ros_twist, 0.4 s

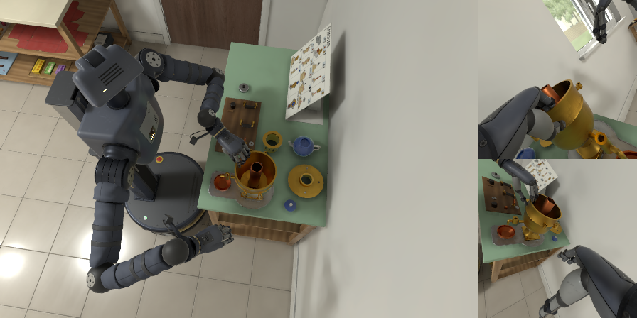R 400 -376 266, 0 0 -100, 79 61 0, 96, tips 15 -12 123, 21 106 124, 4 106 125, -13 107 122, -28 104 102. L 462 -62 208, 40 -32 -86, -70 50 -51, 2, tips 15 -34 124, 21 -54 125, 4 -50 123, -13 -52 121, -28 -66 109. Base. Camera 499 -528 1313, -3 40 -92, 99 11 1

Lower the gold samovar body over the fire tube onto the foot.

right_twist: {linear: {x: 0.000, y: 0.000, z: 0.000}, angular: {x: 0.00, y: 0.00, z: 0.00}}
right_gripper: {position: 0.096}
right_thumb: {thumb_x: 0.000, thumb_y: 0.000, thumb_z: 0.000}
right_index: {index_x: 0.000, index_y: 0.000, index_z: 0.000}
right_middle: {middle_x: 0.000, middle_y: 0.000, middle_z: 0.000}
right_ring: {ring_x: 0.000, ring_y: 0.000, ring_z: 0.000}
right_little: {little_x: 0.000, little_y: 0.000, little_z: 0.000}
left_twist: {linear: {x: 0.001, y: 0.000, z: -0.007}, angular: {x: 0.00, y: 0.00, z: 0.00}}
left_gripper: {position: 0.000}
left_thumb: {thumb_x: -0.003, thumb_y: 0.000, thumb_z: 0.000}
left_index: {index_x: 0.000, index_y: 0.000, index_z: 0.000}
left_middle: {middle_x: 0.000, middle_y: 0.000, middle_z: 0.000}
left_ring: {ring_x: 0.000, ring_y: -0.003, ring_z: 0.001}
left_little: {little_x: 0.003, little_y: 0.002, little_z: -0.001}
cmd_vel: {linear: {x: 0.000, y: 0.000}, angular: {z: 0.000}}
